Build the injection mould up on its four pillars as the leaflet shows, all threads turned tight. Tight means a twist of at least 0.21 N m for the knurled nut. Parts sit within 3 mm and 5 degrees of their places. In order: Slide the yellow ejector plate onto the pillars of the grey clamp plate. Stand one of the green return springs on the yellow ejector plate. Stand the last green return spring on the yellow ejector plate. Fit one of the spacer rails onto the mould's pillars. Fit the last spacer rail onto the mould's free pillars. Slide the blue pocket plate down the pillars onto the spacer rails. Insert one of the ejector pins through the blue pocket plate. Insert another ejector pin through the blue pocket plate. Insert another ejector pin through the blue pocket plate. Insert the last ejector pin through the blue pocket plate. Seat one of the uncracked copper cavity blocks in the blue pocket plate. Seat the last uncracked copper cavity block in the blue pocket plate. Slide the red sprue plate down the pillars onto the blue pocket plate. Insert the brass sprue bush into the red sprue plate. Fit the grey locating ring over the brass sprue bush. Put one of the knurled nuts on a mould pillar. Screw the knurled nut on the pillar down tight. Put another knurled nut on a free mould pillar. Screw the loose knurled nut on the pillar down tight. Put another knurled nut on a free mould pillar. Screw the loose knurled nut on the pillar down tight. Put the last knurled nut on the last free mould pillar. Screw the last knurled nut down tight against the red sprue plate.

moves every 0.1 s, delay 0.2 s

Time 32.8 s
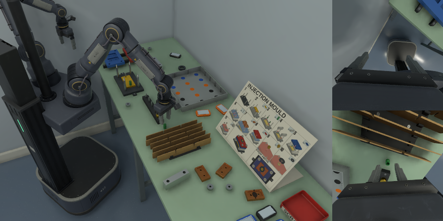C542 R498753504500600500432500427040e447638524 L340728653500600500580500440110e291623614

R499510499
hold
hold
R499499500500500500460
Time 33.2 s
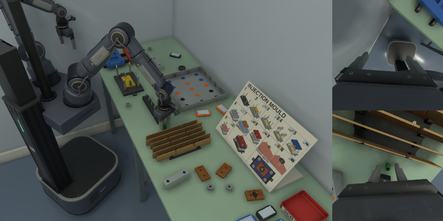C542 R498761504500600500432500427040e452642524 L340728653500600500580500440110e291623614

hold
hold
hold
hold
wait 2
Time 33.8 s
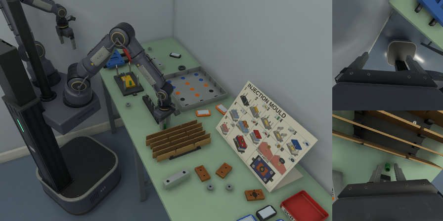C542 R498761504500600500432500427029e452642524 L340728653500600500580500440110e291623614

hold
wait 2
R499490500
R499479500
R498466501
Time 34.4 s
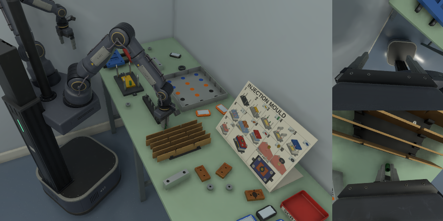C542 R498761504500600500432500427014e452642524 L340728653500600500580500440110e291623614

R496459503500499500500
R491457513500497500500
R484463525500495500500
R475473539500492500500
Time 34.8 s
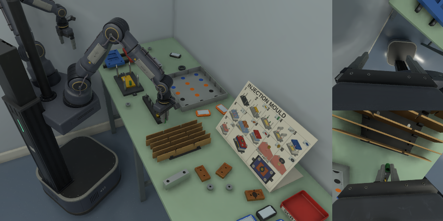C542 R497749505500600500432500426014e445635524 L340728653500600500580500440110e291622614

R469482549500490501500
R466486554500489501500
R466487555500489500500
R466488554500490500500
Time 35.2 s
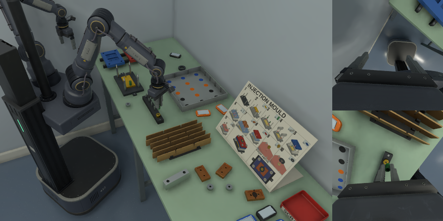C542 R488737520500600500441500420014e430626523 L340728653500600500580500440110e291623614

R466488555501490500500
R466487554501489501500
R465487555500489501500
R466489555500489500500
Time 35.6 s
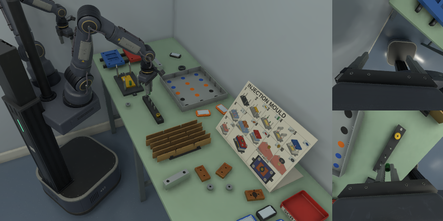C542 R475732543501600500453500412014e421622519 L340728653500600500580500440110e291623614

R465490556501489500500
R465492555501489501500
R466494555501489501500
R465496556500489500500
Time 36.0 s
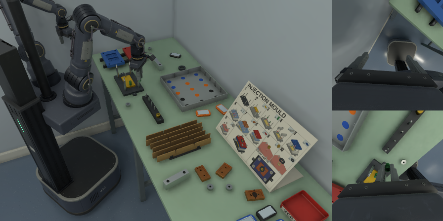C542 R461728567501600500468500405014e419622520 L340728653500600500580500440110e291623614

R465497556500489500500
R466499555501489500500
R468502551501489501500
R473511542501491501500
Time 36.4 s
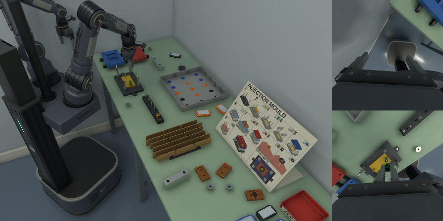C542 R447726590501600499484499401014e422622532 L340728653500600500580500440110e291623614

R480520532501494500500
R488530518501496500500
R495533508
R499530501
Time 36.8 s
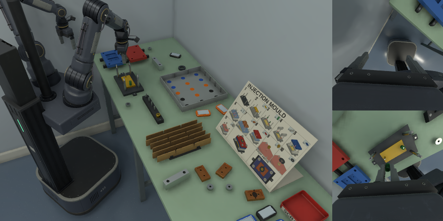C542 R436730609500600500496500400014e423625548 L340728654500600500580500440110e291622614

R500521499
R500511498
R500504499
R500500499
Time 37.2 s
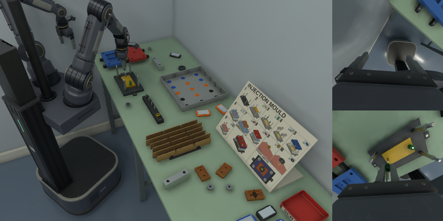C542 R435742611500600500498500400014e425628557 L340728654500600500580500440110e291622614

hold
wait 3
R501500499
hold
hold
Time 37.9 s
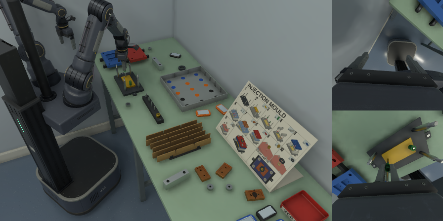C542 R435744611500600500498500400014e425628557 L340728653500600500580500440110e291622614

R499499499
hold
hold
hold
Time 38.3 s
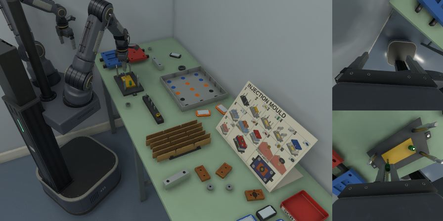C542 R435744611500600500498500400014e425628557 L340728653500600500580500440110e291622614

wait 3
R501505499
R501511498
R500513498
R500511499
R500507499
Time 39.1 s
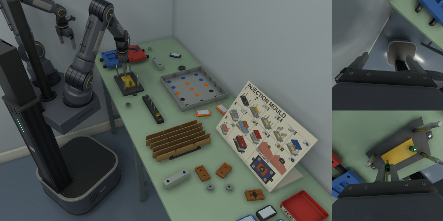C542 R435747611500600500498500400014e426629559 L340728654500600500580500440110e291622614

R500502499
hold
hold
R500505499
R500511499
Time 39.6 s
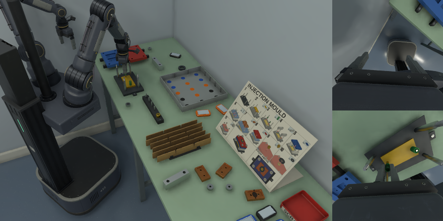C542 R435749611500600500498500400014e426630561 L340728653500600500580500440110e291622614

R500514499e506508509
R499512499
R499507499
hold
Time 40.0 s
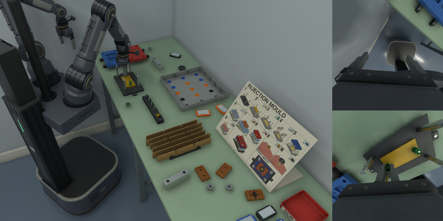C542 R435753611500600500498500400014e428632563 L340728654500600500580500440110e291623614

hold
R500500499500500500514
hold
hold
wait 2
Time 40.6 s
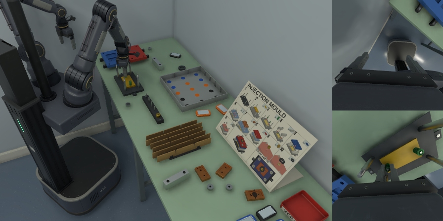C542 R435755611500600500498500400014e428633564 L340728654500600500580500440110e291623614

hold
R500494500
R500485500
R499473500
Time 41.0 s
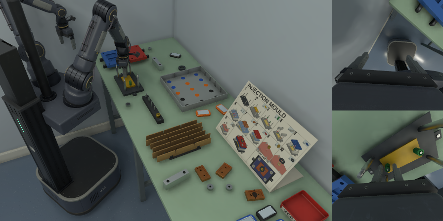C542 R435755611500600500498500400028e428633565 L340728654500600500580500440110e291623614

R499461499
R503455501500502500500
R510455506500506500500
R517465512500511500518
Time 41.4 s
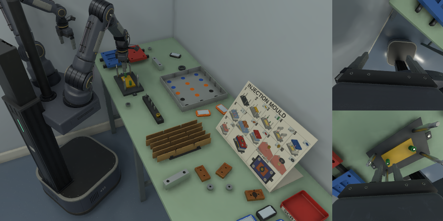C542 R435742611500600500498500400028e426629558 L340728653500600500580500440110e291623614

R524480517500515500500
R531492521499519500500
R536499525500522500500
R541503529500526500500
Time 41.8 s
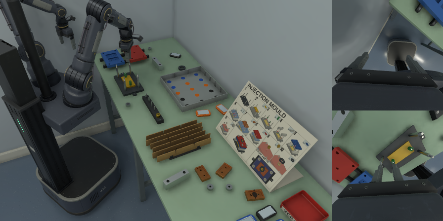C542 R443730617500600500480500402030e425627553 L340728653500600500580500440110e291623614

R548505534500530500500
R551509536500532500500
R552513536501532499500
R547514533501529499500
